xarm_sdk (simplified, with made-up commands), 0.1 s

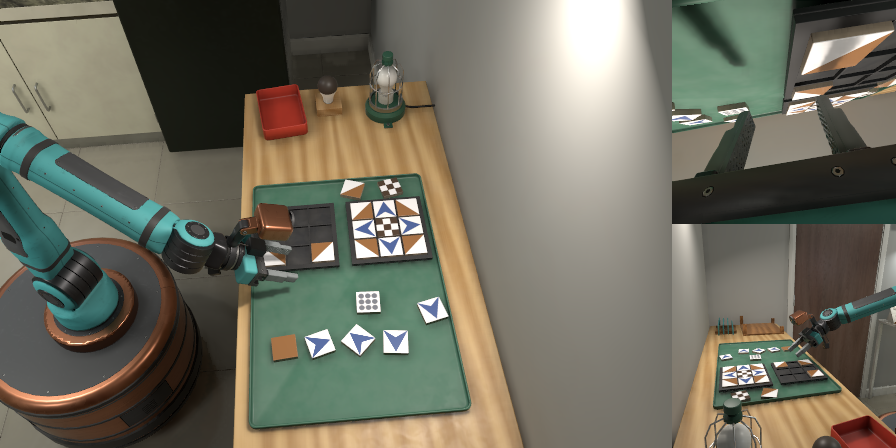R 698 -143 919, 79 20 -58, -25 97 0, 62. Camera 842 -811 1935, -3 61 -80, 100 1 -3
arm.set_servo_cartesian([698.5, -142.9, 919.3, 179.9, 54.2, -165.5])
arm.set_gripper_position(480)

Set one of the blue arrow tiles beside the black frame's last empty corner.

arm.set_servo_cartesian([739.4, -186.9, 920.9, 179.8, 54.2, -155.8])
